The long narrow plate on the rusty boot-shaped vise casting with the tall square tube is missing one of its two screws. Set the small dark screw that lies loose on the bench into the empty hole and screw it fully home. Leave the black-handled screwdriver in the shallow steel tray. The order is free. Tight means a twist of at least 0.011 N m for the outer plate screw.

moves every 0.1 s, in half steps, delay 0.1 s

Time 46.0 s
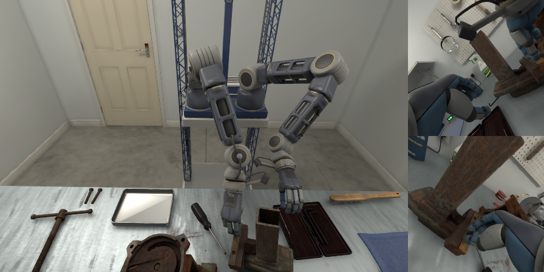C535 R523650340517598489459497409008t514531604i520555606m505550605r491534552e500553427 L562642352494582443496557582030t513482605i518439605m503440605r490439602e610561437

Rt498491500r500500502
Rt498492501i500497500m500499500r500500502
hold
hold
hold
R499492504t499495502
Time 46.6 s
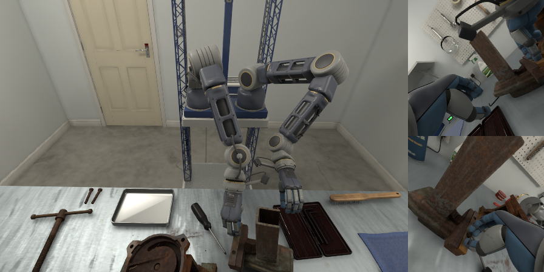C535 R523650340517598489459497409014t513526604i520552605m505552605r491534556e499553427 L562642352494582443496557582030t513482605i518439605m503440605r490439602e610561437

R497482505
R491466505t499499501
R484456507500502500500t500497500i500507500m500507500
R469458523501512502500t501486499i500519500m500519500
R456470540506522504500t501484499i500520500m500520500
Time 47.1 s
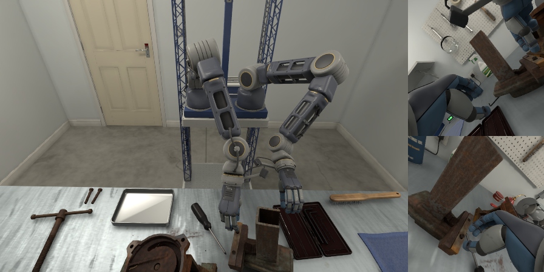C535 R519643342516598489456497410027t512519605i520558606m505559605r491534556e497546431 L562642352494582443496557582030t513482605i518439605m503440605r490439602e610561437

R444482554508530506500
R434492563509534508500
R432496568509536508500
R432500568509536508500e487474517
R437508565511536507500
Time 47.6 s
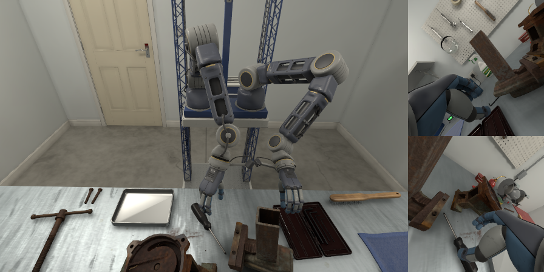C535 R502641358507599493431500428055t513506604i520573605m505573605r491534556e496537437 L562642352494582443496557582030t513482605i518439605m503440605r490439602e610561437

R443518558511534507500
R456532546509530508500
R471540533506524506500
R483536520506518504500
R489524512503512503500
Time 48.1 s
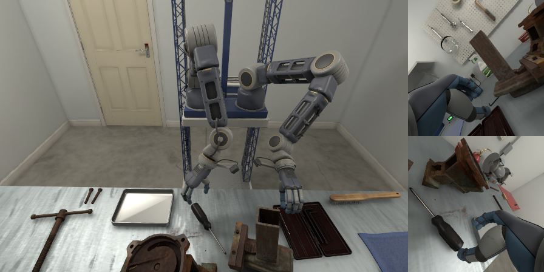C535 R492649369501600499415500447055t513506604i520573605m505573605r491534556e496539435 L562642352494582443496557582030t513482605i518439605m503440605r490439602e610561437

R494514506501506502500
R496508506500504500500
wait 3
Rt500499500i500501500m500499500
Rt500496501i498505501m499490497
Rt500491500i496511500m499472483
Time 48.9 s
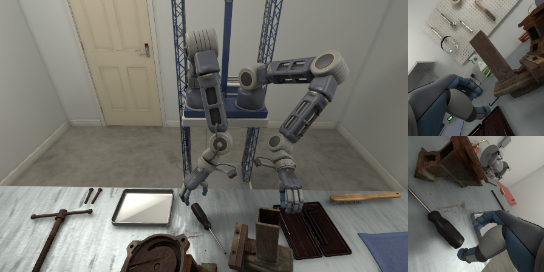C535 R491651370500600500413500450055t513505604i520573605m505573605r491534556e497541434 L562642352494582443496557582030t513482605i518439605m503440605r490439602e610561437

Rt500487499i494514498m500466467
Rt500488499i495511498m501475465
Rm501489476
Rt500496499
Rm500499494
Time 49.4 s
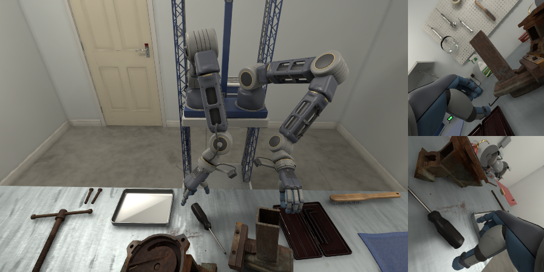C535 R491651370500600500413500450060t512490603i513589604m505537568r491534556e497541434 L562642352494582443496557582030t513482605i518439605m503440605r490439602e610561437

hold
hold
hold
Rm500500499
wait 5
R501520502t500507502i499493502
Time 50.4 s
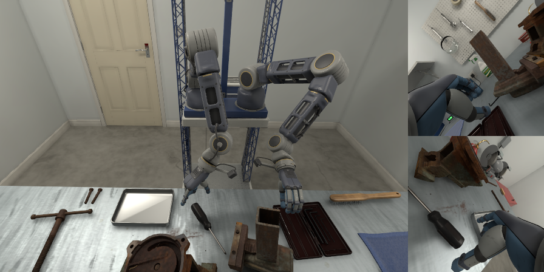C535 R491651370500600500413500450060t512490603i513589604m505536562r491534556e497541434 L562642352494582443496557582030t513482605i518439605m503440605r490439602e610561437

R500542500503500501500t500517502i499484502
R500552500
R501548502500500500500t500512500i500489500
R501538502t500499500i500501500
R501524502t500502500i500497500m500500498r500500498
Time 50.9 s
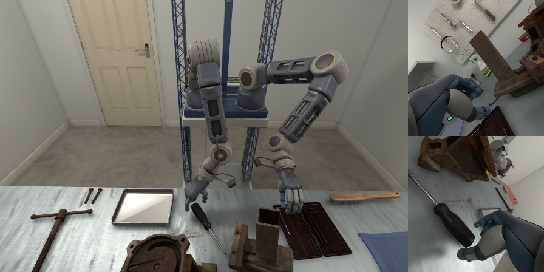C535 R491663370500600501413500450036t513506605i512573606m505536562r491534556e499549429 L562642352494582443496557582030t513482605i518439605m503440605r490439602e610561437

Rt500501500i500501500m500501500r501500500
R501502502t500507500i500496500m500500499r500500499
Rm500500498r500500498
Rt500502499i500498499m500500501r500500501
Rt500502499i500498499
Rt500503500i500497500
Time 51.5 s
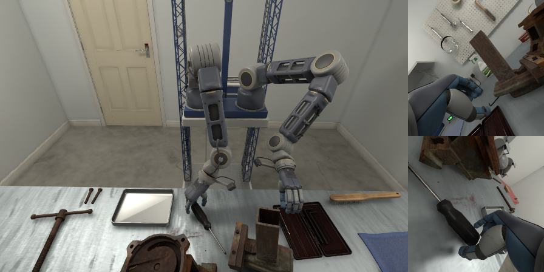C535 R491665369500600500413500450030t513510604i512570605m505537562r492534555e499550428 L562642352494582443496557582030t513482605i518439605m503440605r490439602e610561437

Rt500504500i500495500
Rt500504500i500495500
Rt500504500i500495500
Rt500504500i500495500
Rt500504500i500495500
Rt500504500i500495500
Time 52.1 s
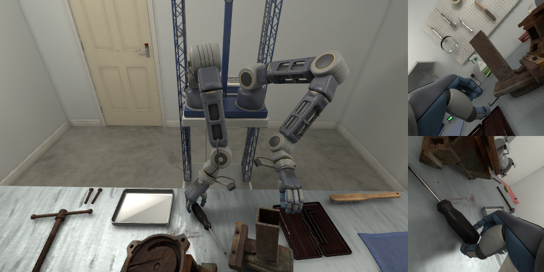C535 R491665369500600500413500450021t513516605i513563605m505537563r492534556e499550428 L562642352494582443496557582030t513482605i518439605m503440605r490439602e610561437

Rt500504500i500495500
Rt500504500i500495500
Rt500501500i500497500
R499498503t500504499i501496499m500500498r500500498
Rm500500497
Rt500506499i501494499r500500497
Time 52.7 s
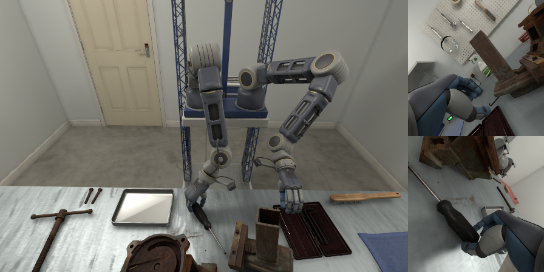C535 R491665370500600500413500450017t513518605i513559605m505537561r492534554e499550428 L562642352494582443496557582030t513482605i518439605m503440605r490439602e610561437

Rt500506499i500494499m500500497
Rr500500498
Rm500500498r500501498
hold
R502488499
R504470494
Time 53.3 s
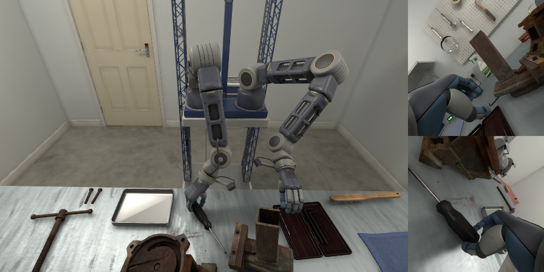C535 R491664369500600501413500450017t513519604i512559605m505537558r492535551e499550428 L562642352494582443496557582030t513482605i518439605m503440605r490439602e610561437

R506446487e485474513
R509426482
R513412477497500499500
R519406473495500497500
R519406467487500494500
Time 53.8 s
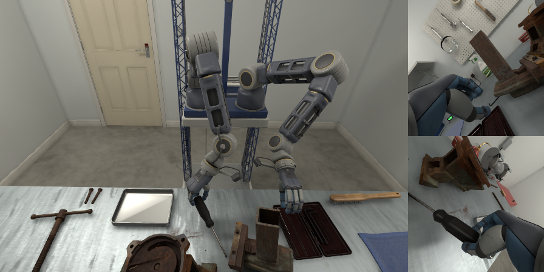C535 R494645364501600499413500450017t513519604i512559605m505537558r492535551e497540434 L562642352494582443496557582030t513482605i518439605m503440605r490439602e610561437

R522410463479500488500
R522410463474500483500e489460531
R521406468472500484500e488460533
R513404477475500487500
R508400487482500489500
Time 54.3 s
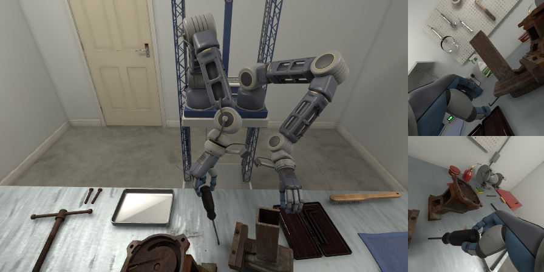C535 R500621354513597477413500450017t513519604i512559605m505537558r492535551e495529443 L562642352494582443496557582030t513482605i518439605m503440605r490439602e610561437

R501404496487500492500
R499412503489500493500
R498430507492500494500
R498450507495500497500
R499470504497500499500
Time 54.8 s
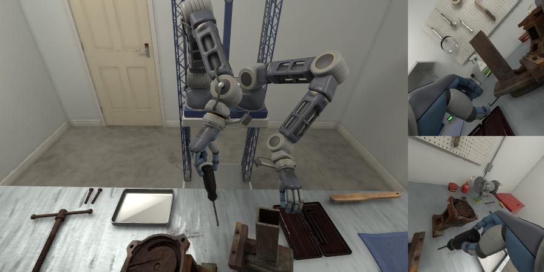C535 R500601353518593469413500450017t512519604i512559605m505537558r492535551e493521453 L562642352494582443496557582030t513482605i518439605m503440605r490439602e610561437

R499480503497500499500
R499488503
hold
hold
hold
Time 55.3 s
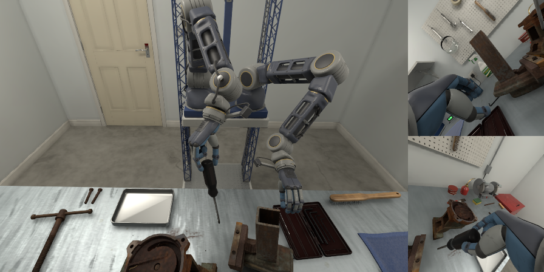C535 R500598353519593468413500450017t512519604i512559605m505537558r492535551e493520454 L562642352494582443496557582030t513482605i518439605m503440605r490439602e610561437

hold
R505494496499486503500t502514497i502487497
R510488491499470504500t503525492i504476491m500500499r500500499
R516484484500454506500t504535485i506466484m500500498r500500498
R520480479501442508500t504535485m500500497
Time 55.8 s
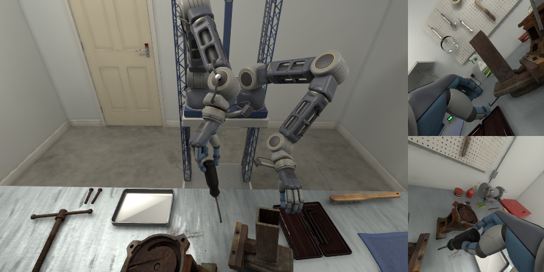C535 R502597351522593472425498434015t513520604i513558605m505537557r492535550e490519454 L562642352494582443496557582030t513482605i518439605m503440605r490439602e610561437

R524482475499434511500r500500498e448512490
R525484475499430511500m500500498r500501498
R527488472499428511500m500501498
R529494472499428511500
R527502474499428511500
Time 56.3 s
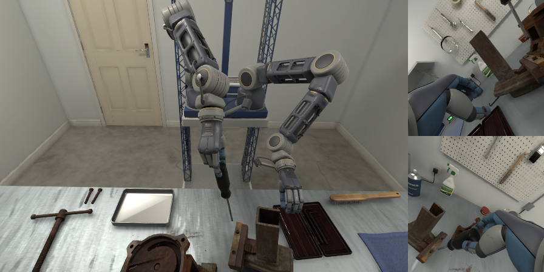C535 R510594344525596487478493403014t513521604i513558605m505538553r492536548e474527449 L562642352494582443496557582030t513482605i518439605m503440605r490439602e610561437

R523506480499426509500
R515506489494426506500
R507506496489428504500e424604462
R504504499484428503500e441608462
R503506501484428503500
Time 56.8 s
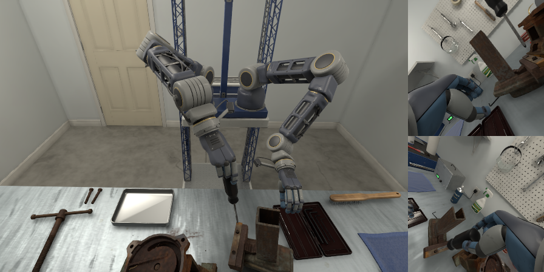C535 R513596341524597497543487411015t513521604i513558605m505538553r492536548e454552438 L562642352494582443496557582030t513482605i518439605m503440605r490439602e610561437

R505506503486430502500
R505508503489434504500
R503506503490444503500
R503504503492456502500
R501502504494472502500
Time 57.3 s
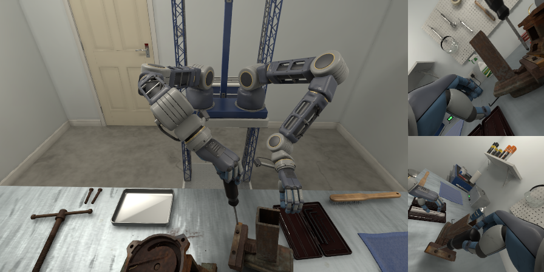C535 R514598341522597501583481447015t513521604i513558605m505538553r492536548e457569429 L562642352494582443496557582030t513482605i518439605m503440605r490439602e610561437

R501500504496484501500 L498498501502500499500
R501498504498488501500 L494492496506500500500
R501498502498490501500 L489486491511498503500
R501500502498490501500 L483480487514498504500
R499500503498492501500 L480480483516498503500
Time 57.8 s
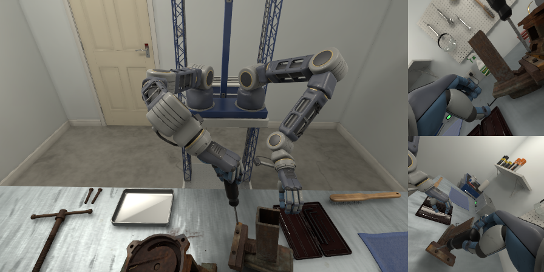C535 R514599341522598501589481458015t513521604i513558605m505538553r492536548e461571426 L560640350493586449494550586030t513482605i518439605m503440605r490439602e606557437

R501500504498492501500 L485482486513500502500e475478495
R501498504498490501500 L489486491509500501500e484486497
R501498504498490501500 L494490496506500500500e489492497
R501498502498490501500 L495494497504500501500
R501498502498490501500 L496496499
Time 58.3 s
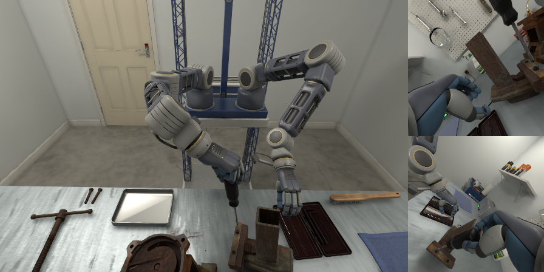C535 R514599341521598502592481466015t513521604i513558605m505538553r492536548e465573425 L557638348492590457493543590030t513482605i518439605m503440605r490439602e602552436

R501498504498492501500 L496496501503500501500
L498496501
R501498504499498498500
hold
hold
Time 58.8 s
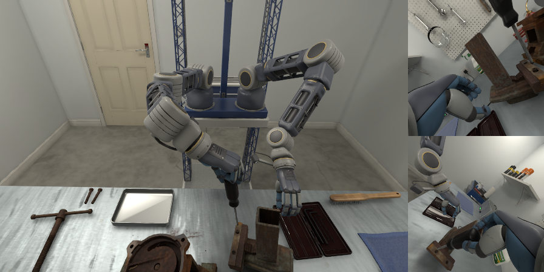C535 R514600341522598502593480470015t513521604i513558605m505538553r492536548e467573424 L557637348492590458493542591030t513482605i518439605m503440605r490439602e601552436

Rt505534485r499500499
hold
R499500503
R499510496
R497520490
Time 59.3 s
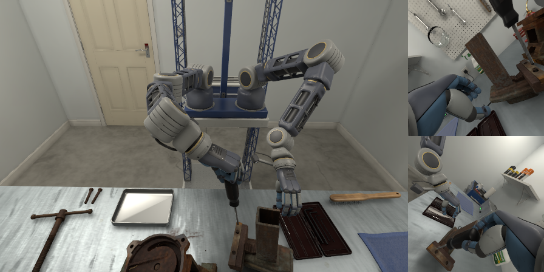C535 R514601340522598502593480470015t514521604i513558605m505538553r491536547e468574424 L557637348492590458493542591030t513482605i518439605m503440605r490439602e601552436

R498518494
R498510501
R501506504
R503508503501504502500
R503506503503520501500
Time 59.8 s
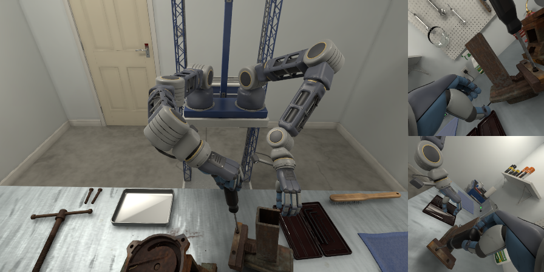C535 R514604339521598502593480469014t514521604i513558605m505538553r491536547e468575423 L557637348492590458493542591030t513482605i518439605m503440605r490439602e601552436

R501506502506540500500e434492524
R501504504511564501500
R504504505515580499500e441426546
R502506508516588499500
R502508506516588499500
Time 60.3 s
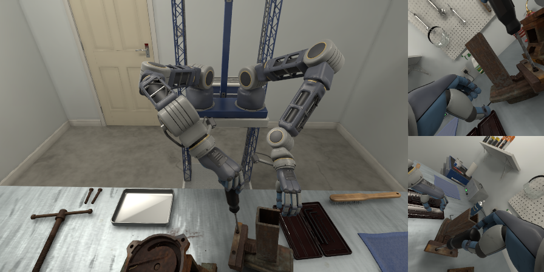C535 R515604339521598499560486422014t514521604i513558605m505538553r491536547e455561433 L557637348492590458493542591030t513482605i518439605m503440605r490439602e602552436

R502508506515588499500
R502510508515588499500 L501498502
R501508508514588498500
R500508506516592497500e626436514
R499508504516598499500e625468503
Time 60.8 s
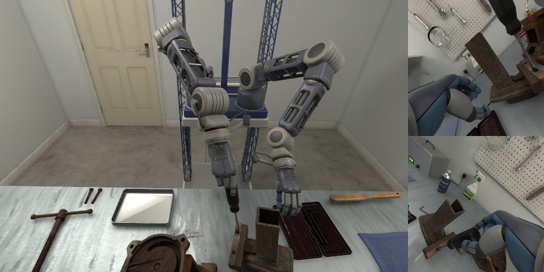C535 R515604340522598496485499401014t514521604i513558605m505538553r491536547e479534441 L557637348492590458493542591030t513482605i518439605m503440605r490439602e601552436

R501506504518604498500e615498490
R501506504518608498500 L499496503
R501506504518606498500 L499496503
R501506504518600498500
R501506504516590497500
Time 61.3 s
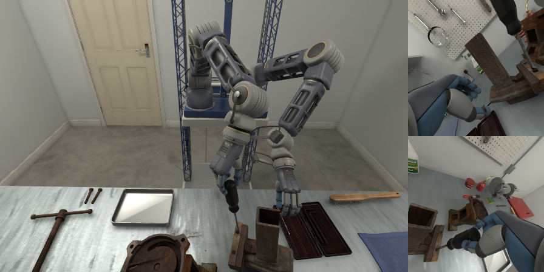C535 R514604340518598493412513454014t514521604i513558605m505538553r491536547e503541434 L557637348492590458493542591030t513482605i518439605m503440605r490439602e601552436

R504506505514572498500
R502502506510554499500
R499488504506530500500
R497480505
R497482505
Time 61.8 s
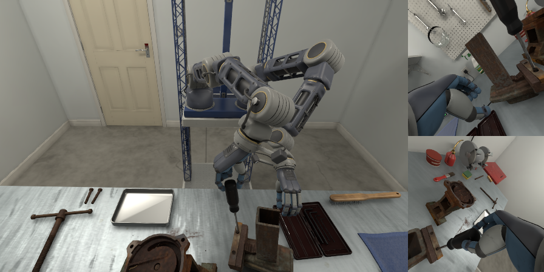C535 R514603340517598493402516494014t514521604i513558605m505538553r491536547e511559426 L557637348492590458493542591030t513482605i518439605m503440605r490439602e601552436

Rt503533486
hold
L501498502
hold
hold
R498498501494480502500
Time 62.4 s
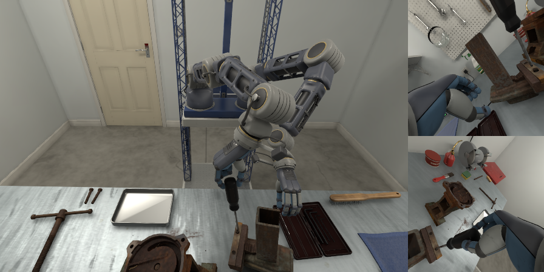C535 R514602340517598493402516494014t514521604i513558605m505538553r491536547e511559426 L557637348492590458493542591030t513482605i518439605m503440605r490439602e601552436

R496498501490460501500e464416533
R496494506488438502500
R499498504486422502500 L499498503
R501496504482408504500
R501498502482400504500e425442541
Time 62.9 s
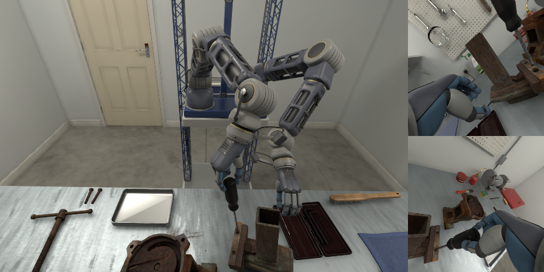C535 R514602340518598492422510438014t514521604i513558605m505538553r491536547e499536438 L557637348492590458493542591030t513482605i518439605m503440605r490439602e601552436

R501498502482396502500
R501498502482396502500t502533486
R501498504482398502500
R501498502482404502500
R500496500484410501500e366588476
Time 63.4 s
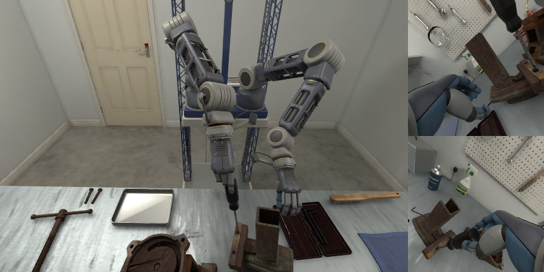C535 R515603341521598496504495400014t513521604i513558605m505538553r491536547e473535441 L557637348492590458493542591030t513482605i518439605m503440605r490439602e601552436

R500496500484412501500
R496494499484410501500 L501498502
R496494501484408503500
R496498501482404504500
R501500504484410501500
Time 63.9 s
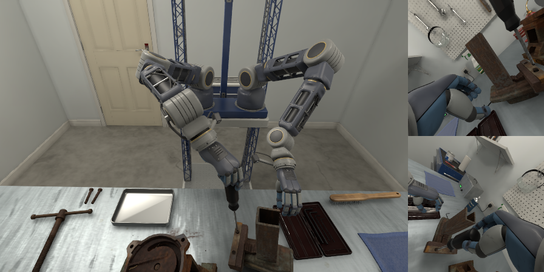C535 R514602340520598498576483438014t513521604i513558605m505538553r491536547e455565431 L557637348492590458493542591030t513482605i518439605m503440605r490439602e601552436

R501502504488430502500
R501502504492454502500
R501500504496478501500
L499498503
hold
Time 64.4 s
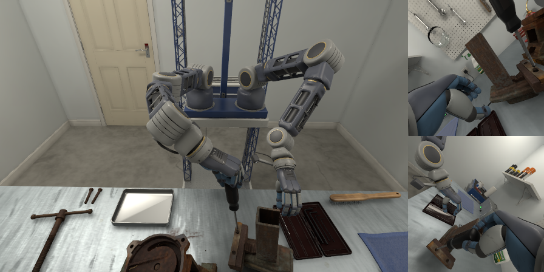C535 R514603340520598500594481470014t513521604i513558605m505538553r491536547e466573424 L557637348492590458493542591030t513482605i518439605m503440605r490439602e601552436

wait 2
L501498502
hold
R499500503
R501504502
R503510501
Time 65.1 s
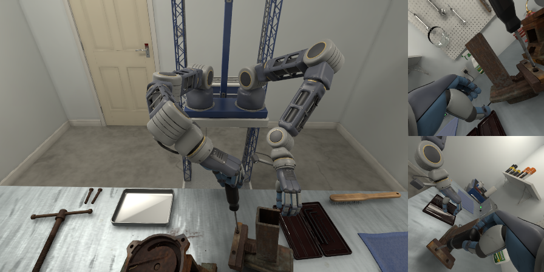C535 R515603340520598500594481470014t513521604i513558605m505538553r491536547e466573424 L557637348492590458493542591030t513482605i518439605m503440605r490439602e601552436

R503512501
R501506502502516499500
R499502504506538498500
R501500504510566499500
R503500503514586498500
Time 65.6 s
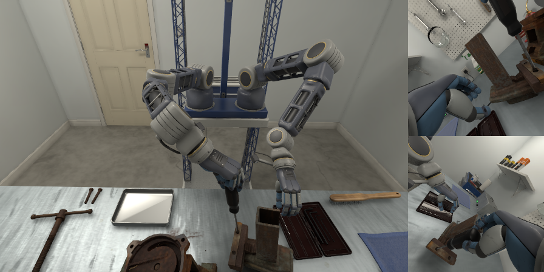C535 R515605340520598499582482446014t513521604i513558605m505538553r491536547e457568429 L557637348492590458493542591030t513482605i518439605m503440605r490439602e601552436

R502502506516594497500
R500504506516592497500
R499506504516590497500 L501498502
R499506504516588497500
R499504504516588497500
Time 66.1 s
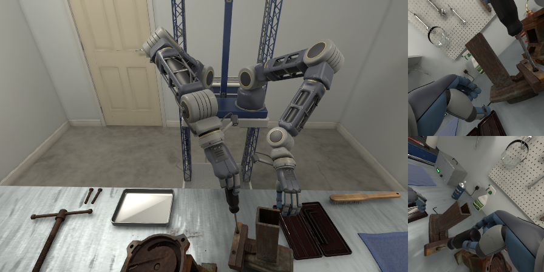C535 R515605340520598496515493401014t512521604i513558605m505538553r491536547e470538440 L557637348492590458493542591030t513482605i518439605m503440605r490439602e601552436

R501504504516594497500
R501502504518600496500
R503502503518604496500
R503502501518606498500 L499498503
R505502503518604498500
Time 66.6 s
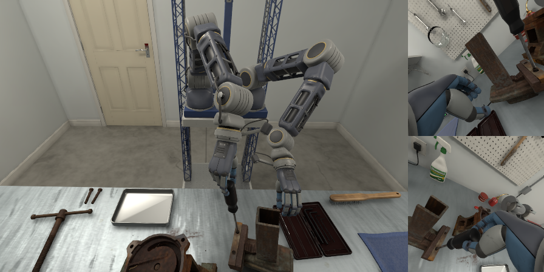C535 R514605340519598492431508428014t512521604i513558605m505538553r491536547e501533440 L557637348492590458493542591030t513482605i518439605m503440605r490439602e601552436

R503502503518598498500e557582448
R504502505516586499500t505533486
R504502505514568498500
R506498506510546499500
R502486506506524500500
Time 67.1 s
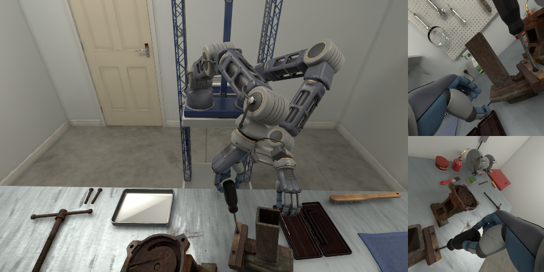C535 R514605340516598492402515490014t513521604i513558605m505538553r491536547e512554428 L557638348492590458493542591030t513482605i518439605m503440605r490439602e601552436

R499480504502500499500
R499484504496474501500 L499496503
R501492504492452502500
R501496504488432502500
R501496502486420502500
